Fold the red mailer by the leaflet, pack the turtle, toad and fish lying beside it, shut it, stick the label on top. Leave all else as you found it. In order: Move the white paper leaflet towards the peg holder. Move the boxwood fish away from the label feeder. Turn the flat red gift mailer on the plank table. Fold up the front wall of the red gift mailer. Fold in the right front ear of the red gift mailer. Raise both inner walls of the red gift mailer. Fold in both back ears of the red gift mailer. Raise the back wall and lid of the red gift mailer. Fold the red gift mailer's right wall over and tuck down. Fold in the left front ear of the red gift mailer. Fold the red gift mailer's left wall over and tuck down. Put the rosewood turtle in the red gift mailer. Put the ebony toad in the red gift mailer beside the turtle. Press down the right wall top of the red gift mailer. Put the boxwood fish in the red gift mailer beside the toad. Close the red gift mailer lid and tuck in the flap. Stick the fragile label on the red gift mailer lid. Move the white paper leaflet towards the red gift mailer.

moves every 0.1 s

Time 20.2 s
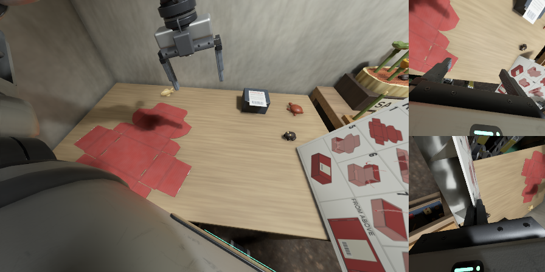C552 R622560273450587505414450509003e626513202 L497550333522598499598478501110e415502316 E526552

R500501499
hold
hold
R499500500500500500527
hold
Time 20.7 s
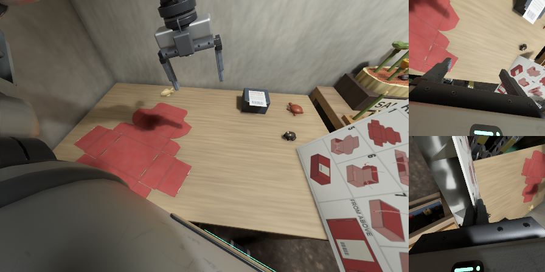C552 R622561273450587505414450509021e626514202 L497550333522598499598478501110e415502316 E526552

R500500500
hold
hold
hold
R501499500
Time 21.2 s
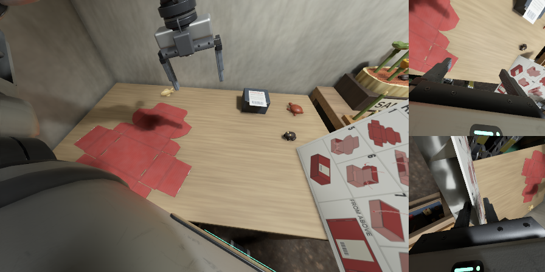C552 R622561273450587505414450509030e626514202 L497550333522598499598478501110e415502316 E526552

R504494500
R507487499
R511479499
R514474499
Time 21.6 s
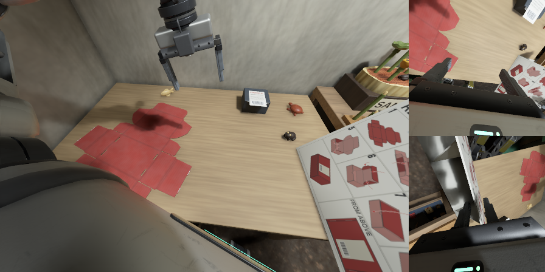C552 R626554272450587505414450509030e626512203 L497550333522598499598478501110e415502316 E526552

R515473498
R514475498
R509485499
hold
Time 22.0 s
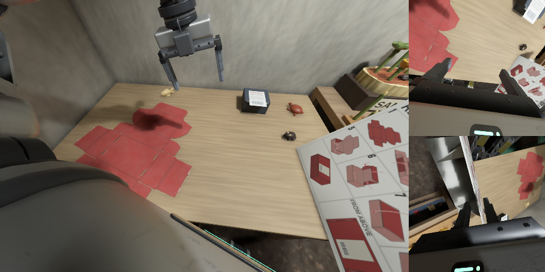C552 R631546272450587505414450509030e625509206 L497550333522598499598478501110e415502316 E526552

hold
hold
R497500501500498499500 L496504506499495498460
R494499502501497498500 L492508513498490496460e489506495
R492498503501497497500 L489511519497486494462
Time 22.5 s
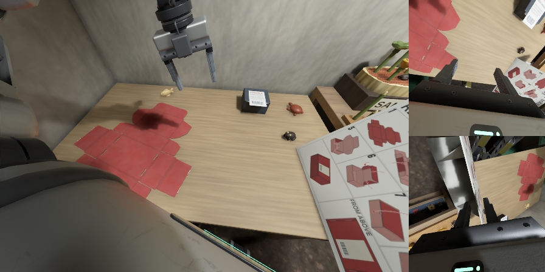C552 R630545272451587504413451507030e625509206 L495551336525597499597475508070e413504315 E526552

R491498502501497496500 L488511522497483494500
R490498503501496496500 L487513523497482494500
R489499504501496495500 L487513523497482493500
R487499504500495495500 L486514523497483493500
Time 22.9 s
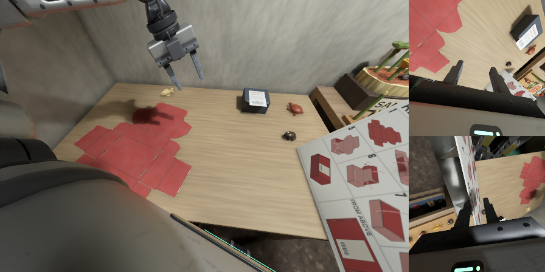C552 R626545273456590503410456502030e625508205 L490556345533594502590468531060e406510312 E526552

R485499504500495495500 L486514522497483494500
R484500505501495495500 L487513523497482494500
R484501505501495495500 L487512523497482493500
R483502506501495495500 L486512523497482493500
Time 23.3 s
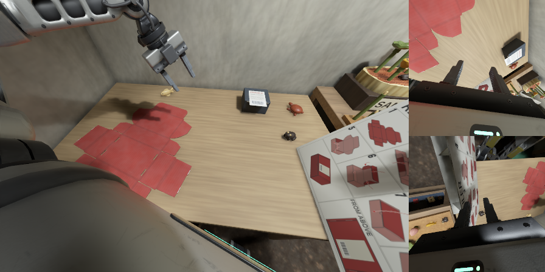C552 R619545275464593501407464494030e625507205 L483562356542590508572461557060e401515309 E526552

R482503506501495495500e499494503 L486513524497482494500
R482504506501495495500e498492503 L486513524497483494500
R482504506501495496500e498493504 L486513523498483493500
R482504506501495496500e499496506 L486513523498482493500
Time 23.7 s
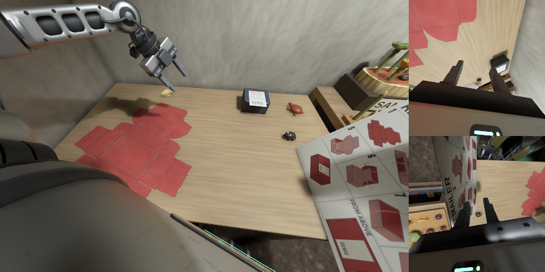C552 R611547278471596500405471486030e624504207 L477568366548586517550458575060e398519307 E526552

R482505506500495495500 L486513524497482493500
R483507507501495495500 L486513524497483494500
R482507507501496496500 L486513524497483494500
R483506507501496496500 L486513523497482493500
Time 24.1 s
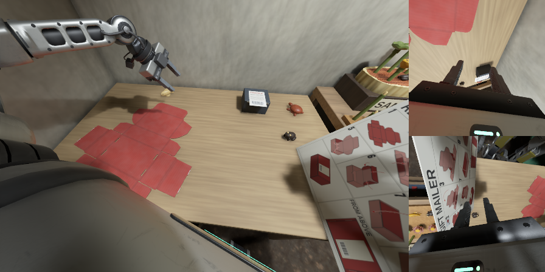C552 R603549281478598499405478479030e624503210 L471574376551582526524458587060e398521307 E526552

R483506508501495496500 L485513523497482493500
R483508508500496496500 L485513524497482494500
R483509508500496496500 L485512524497482494500
R484508508501496496500 L485512524497483493500e504500504
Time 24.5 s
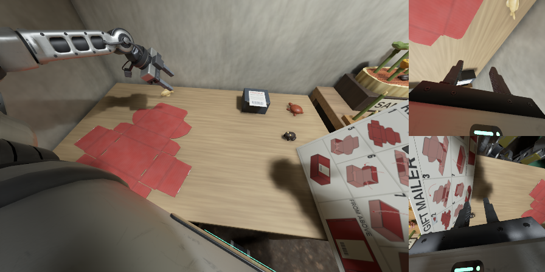C552 R595553284485599498405485472030e622501215 L464580387550579536495461592060e398523307 E526552

R484508508501496496500 L485513524497483493500
R484509508501496496500 L485513524497482494500
R484510509501496496500 L485514523497482494500
R485510509501496496500e494493515 L485513523497482493500
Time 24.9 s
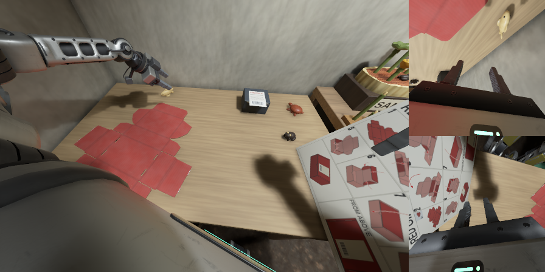C552 R588557288491600499406491466030e621498222 L457586397547576545467468589060e401524310 E526552

R486510509501496496500e493493516 L484513524497482493500
R487509509501496497500e494495515 L484513524497483494500
R489509508500497497500 L484513524497483494500
R491508507500497497500 L484513523497482494500
